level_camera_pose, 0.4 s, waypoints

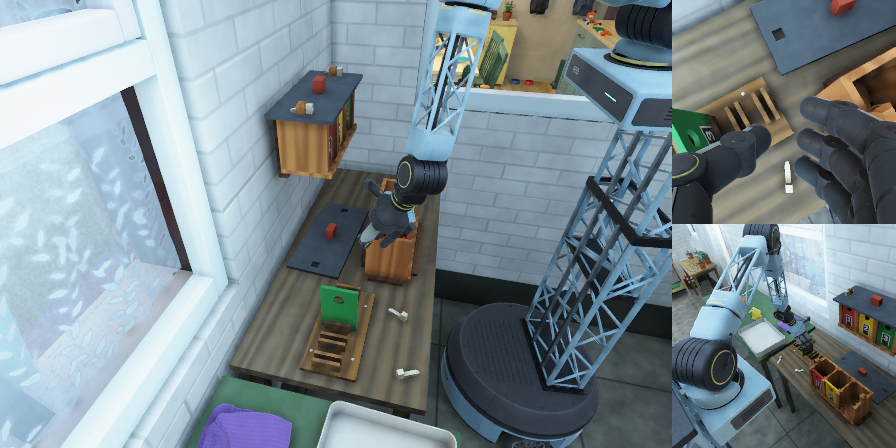R 97 663 801, -29 89 34, 72 -2 69, 22, tips 0 -23 176, 30 21 179, 0 21 179, -30 21 178. Base. Camera 923, 0 61 79, 100 0 0
R524666450471589534572498569022t500500500i500500500m500500500r500500500 B500500500

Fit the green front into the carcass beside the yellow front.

R509669433459589520541498591022t500499500m500501500
